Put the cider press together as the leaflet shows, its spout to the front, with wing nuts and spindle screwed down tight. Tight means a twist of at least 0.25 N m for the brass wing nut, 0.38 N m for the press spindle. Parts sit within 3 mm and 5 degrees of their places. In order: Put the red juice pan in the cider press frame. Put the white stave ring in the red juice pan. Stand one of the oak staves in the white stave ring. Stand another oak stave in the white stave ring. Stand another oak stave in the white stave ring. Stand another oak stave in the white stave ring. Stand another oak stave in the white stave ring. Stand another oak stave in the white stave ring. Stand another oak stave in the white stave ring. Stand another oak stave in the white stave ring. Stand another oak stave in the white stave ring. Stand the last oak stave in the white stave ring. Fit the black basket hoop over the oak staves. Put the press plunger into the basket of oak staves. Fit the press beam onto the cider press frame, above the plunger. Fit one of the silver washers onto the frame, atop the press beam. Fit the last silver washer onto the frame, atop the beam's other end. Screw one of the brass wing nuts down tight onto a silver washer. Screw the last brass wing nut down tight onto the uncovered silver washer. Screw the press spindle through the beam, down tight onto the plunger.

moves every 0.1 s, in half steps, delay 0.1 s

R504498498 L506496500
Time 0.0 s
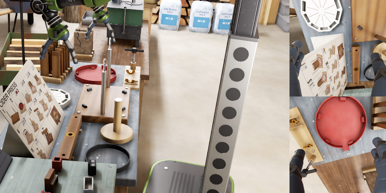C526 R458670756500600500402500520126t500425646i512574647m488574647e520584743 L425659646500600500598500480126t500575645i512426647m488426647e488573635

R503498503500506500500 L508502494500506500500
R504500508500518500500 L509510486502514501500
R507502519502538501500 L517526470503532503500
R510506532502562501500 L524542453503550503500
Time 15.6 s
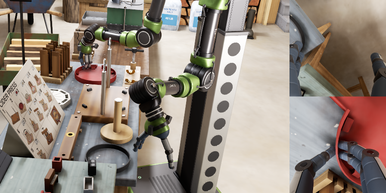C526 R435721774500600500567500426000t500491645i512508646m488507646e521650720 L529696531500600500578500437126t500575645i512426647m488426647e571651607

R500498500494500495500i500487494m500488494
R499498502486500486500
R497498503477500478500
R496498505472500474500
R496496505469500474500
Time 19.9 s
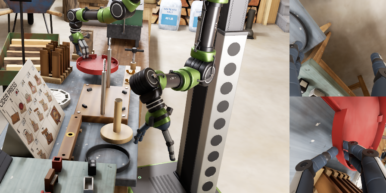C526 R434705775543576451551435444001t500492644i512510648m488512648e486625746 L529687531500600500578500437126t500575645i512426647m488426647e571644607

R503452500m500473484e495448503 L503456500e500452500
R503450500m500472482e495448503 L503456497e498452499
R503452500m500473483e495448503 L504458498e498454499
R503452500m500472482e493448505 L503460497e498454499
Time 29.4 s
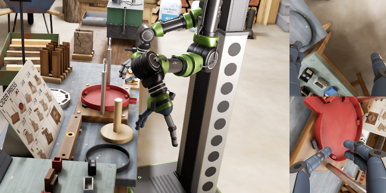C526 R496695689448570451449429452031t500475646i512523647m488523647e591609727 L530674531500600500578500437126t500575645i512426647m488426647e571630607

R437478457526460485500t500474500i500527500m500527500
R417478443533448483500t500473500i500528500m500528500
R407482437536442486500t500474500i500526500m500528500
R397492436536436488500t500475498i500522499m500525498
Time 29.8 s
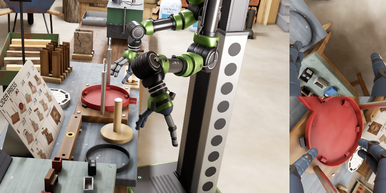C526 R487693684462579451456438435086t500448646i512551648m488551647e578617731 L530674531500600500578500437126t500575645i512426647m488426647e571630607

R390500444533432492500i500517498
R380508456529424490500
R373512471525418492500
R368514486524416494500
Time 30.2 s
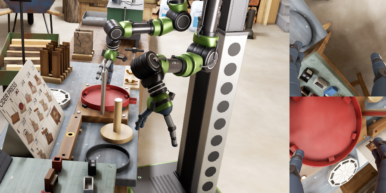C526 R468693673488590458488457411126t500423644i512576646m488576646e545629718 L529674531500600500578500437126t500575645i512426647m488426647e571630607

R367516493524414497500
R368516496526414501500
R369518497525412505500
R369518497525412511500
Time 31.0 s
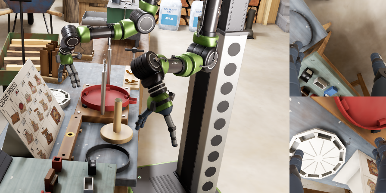C526 R427700671513598486569481430126t500423644i512577646m488576645e510627702 L529674531500600500578500437126t500575645i512426647m488426647e571630607

R409560496513436522500
R440562497507456516500
R467556499504474511500
R489538501
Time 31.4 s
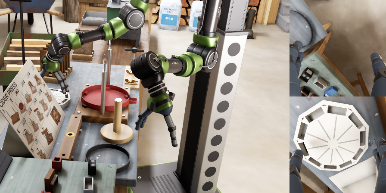C526 R409710671504600499592496462126t500423644i512577646m488576645e497621697 L529674531500600500578500437126t500575645i512426647m488426647e571630607

hold
hold
hold
hold
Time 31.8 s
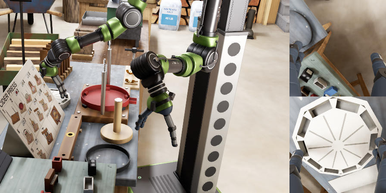C526 R408713671502600500594498465126t500423644i512577646m488576645e496621696 L529674531500600500578500437126t500575645i512426647m488426647e571630607

hold
R503504500
R503510500
R503516500
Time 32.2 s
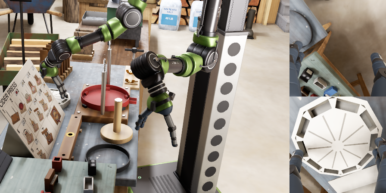C526 R408714671502600500594498465126t500423644i512577646m488576645e495621696 L529674531500600500578500437126t500575645i512426647m488426647e571630607

R502520501497500500500
R502524501
R503524503
R502520501
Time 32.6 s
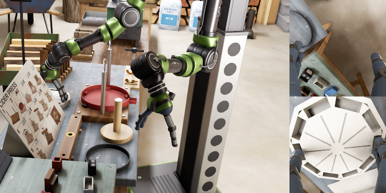C526 R408718671502600499594497465126t500422644i512577646m488576645e493619695 L529674531500600500578500437126t500575645i512426647m488426647e571630607

R502514501
R503512503
hold
Ri500499500
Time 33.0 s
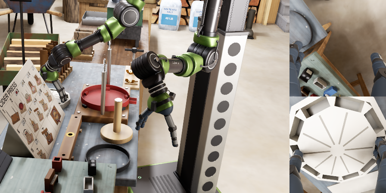C526 R408719671501600499594499465126t500422644i512577645m488577645e492619695 L530674531500600500578500437126t500575645i512426647m488426647e571630607

R503508503500500497500
hold
Ri500498500
hold
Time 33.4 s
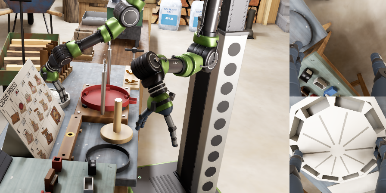C526 R408719671500600499594500465126t500422644i512577645m488577645e493619695 L530674531500600500578500437126t500575645i512426647m488426647e571630607

Rt500492495i500507495m500507496
R503508503t500482486i500518487m500518487
Rt500470477i500527481m500528480
Rt500466473i500530479m500532476
R503502503t500464472i500532478m500533476
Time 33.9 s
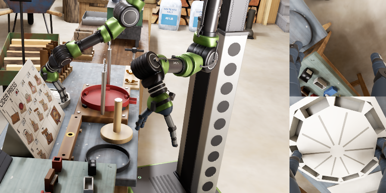C526 R408720671500600499594500465126t500421641i512579642m488579642e493619695 L529674531500600500578500437126t500575645i512426647m488426647e571630607

R503500503t500460464i500535474m500537471
R503496503t500457459i500539469m500542464
R503492503t500458460i500544460m500545457
R504484501m500548452
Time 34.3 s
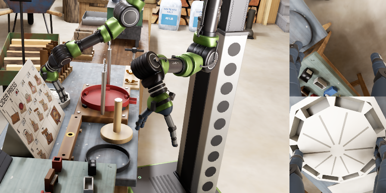C526 R408719671501600499594499465126t500422645i512578645m488578646e493619695 L529674531500600500578500437126t500575645i512426647m488426647e571630607

R504472501t500457459i500547453m500549448
R503458503t500456460i500546451m500546452
R505444504i500545450m500545451
R522430508t500451457i500544450m500543451
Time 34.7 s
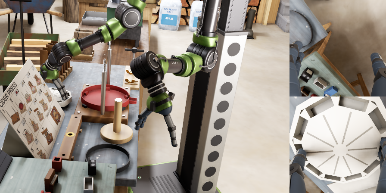C526 R409715671502600499594498465126t500429648i512585642m488585641e497621697 L529674531500600500578500437126t500575645i512426647m488426647e571630607

R552414513500498500500m500543451
R592410512502496501500t500448455
R631416506502496504500t500445454i500540452m500540452
R660432499502496504500t500445453
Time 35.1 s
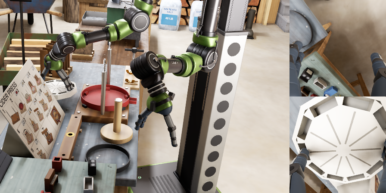C526 R418702673501600499594499466126t500433649i512589639m488589639e514628703 L529674531500600500578500437126t500575645i512426647m488426647e571630607

R675446494502496504500m500540451
R684460490502496504500
R688472488
R677494489500498503500
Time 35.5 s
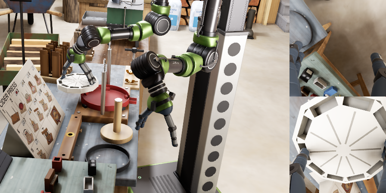C526 R442694672498600500595502468126t500433649i512589639m488589639e533630712 L530674531500600500578500437126t500575645i512426647m488426647e571630607

R657518491500498503500i500540452
R617538494500498503500i500540451
R574546497
R537540500i500540451
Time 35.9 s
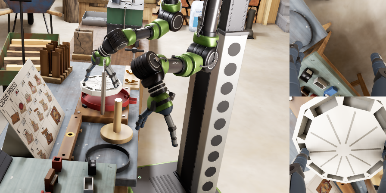C526 R470696670495600501595505469126t500433649i512590638m488590638e547628727 L530674531500600500578500437126t500575645i512426647m488426647e571630607

R514524499
Rt500444453
hold
Rm500539451
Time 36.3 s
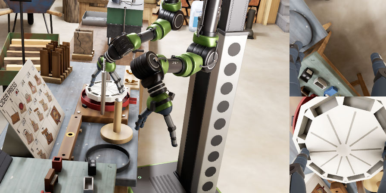C526 R473701670495600501595505469126t500434649i512591638m488591638e547628728 L529674531500600500578500437126t500575645i512426647m488426647e571630607

R503498503
hold
hold
hold
Ri500538452
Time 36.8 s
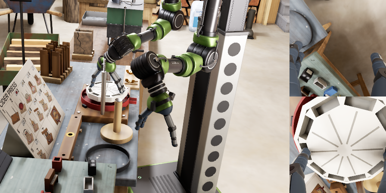C526 R473701670495600501595505469126t500435649i512592637m488592637e547628728 L529674531500600500578500437126t500575645i512426647m488426647e571630607

hold
hold
hold
hold
hold
Ri500538452
hold
hold
hold
hold
hold
Ri500538452
hold
hold
Ri500538452
hold
hold
hold
hold
hold
Ri500538452
hold
hold
Ri500538452
hold
hold
hold
hold
hold
hold
Ri500538452
hold
hold
hold
hold
hold
Ri500538452
hold
hold
hold
hold
hold
Ri500538452
hold
hold
hold
hold
hold
Ri500538452
hold
hold
hold
hold
hold
Ri500538452
hold
hold
hold
hold
hold
Ri500538452
hold
hold
hold
hold
hold
Ri500538452
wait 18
Ri500538452
hold
hold
hold
hold
hold
Ri500538452
hold
hold
hold
hold
hold
Ri500538452
hold
hold
hold
hold
hold
hold
Ri500538452
hold
hold
hold
hold
hold
Ri500538452
hold
hold
hold
hold
hold
Ri500538452
hold
hold
hold
hold
Rm500537453
Ri500538452
hold
hold
hold
hold
Rm500537453
Ri500538452
hold
hold
hold
hold
Rm500537453
Ri500538452
hold
hold
hold
hold
Rm500537453
Ri500538452
hold
hold
hold
hold
Rm500537453
Ri500538452
hold
hold
hold
hold
Rm500537453
Ri500538452
hold
hold
R499500502
R496506502500500503500
R495514503502500504500m500537453
R496518505503500505500i500538452
R496520505
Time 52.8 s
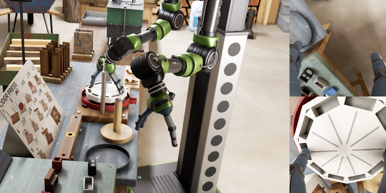C526 R472703670494600501595506469126t500435649i512591637m488592637e547628728 L529674531500600500578500437126t500575645i512426647m488426647e571630607

R499520502
R499518502i500538452m500537453
R502516501
R502516501
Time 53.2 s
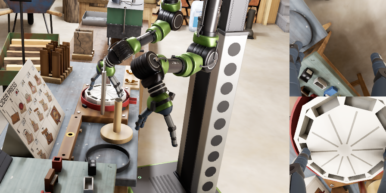C526 R471706670493600503595508469126t500435649i512591637m488592637e546628727 L529674531500600500578500437126t500575645i512426647m488426647e571630607

R502516501m500537453
R502512501
R502508501
hold
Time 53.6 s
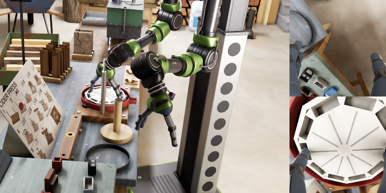C526 R471709670492600503595508469126t500435649i512591637m488592637e545629726 L529674531500600500578500437126t500575645i512426647m488426647e571630607

hold
hold
hold
Ri500538452m500537453
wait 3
R504504501500498497500t500465481i500523477m500527473
R507504501498498496500t500486494i500503496m500516486
R510504501498500493500t500495498i500509492m500510492
R511504499496500492500t500510501i500501498m500501498
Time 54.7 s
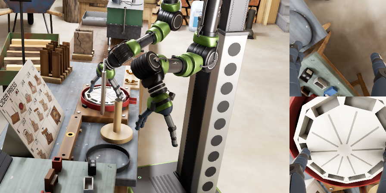C526 R471709670492600503595508469126t500435649i512591638m488591638e545629726 L529674531500600500578500437126t500575645i512426647m488426647e571630607

R513502500498500490500t500523503i500493504m500496501
R513502500498498490500t500517503i500496503m500500499
R514502499498498490500t500519500i500486506m500489503
R517502499498500490500t500517499i500492503m500494501
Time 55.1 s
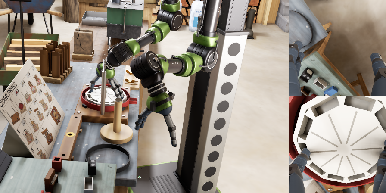C526 R472709670496600501595504469126t500435648i512588638m488589640e545629726 L529674531500600500578500437126t500575645i512426647m488426647e571630607

R517502499496500489500t500514500i500497501m500498498
R517500499t500513501i500501499m500502497
Rt500512502i500502499m500504497
R514500499498498496500t500510502i500501499m500501499
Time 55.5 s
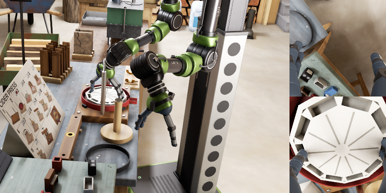C526 R473709670500600500595500469126t500431644i512585639m488587638e546629726 L529674531500600500578500437126t500575645i512426647m488426647e571630607

Rt500492500i500492506m500490507
Rt500491500i500491506
Rt500490499
Rm500494503
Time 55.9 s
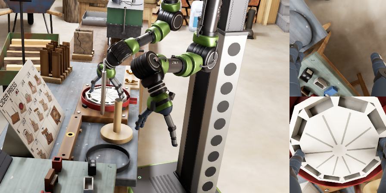C526 R475709669502600499595498469126t500423644i512580643m488582643e546628726 L530674531500600500578500437126t500575645i512426647m488426647e571630607

R499504502t500494498m500495503
Rt500494497m500495502
R499500502500500500500m500495502
Rm500494502
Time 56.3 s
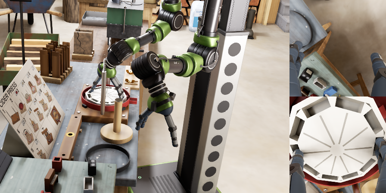C526 R475709669502600499595498470126t500422645i512578644m488580644e546629726 L530674531500600500578500437126t500575645i512426647m488426647e571630607

hold
Rt500495496m500495502
Rm500497501
R500500503m500502499
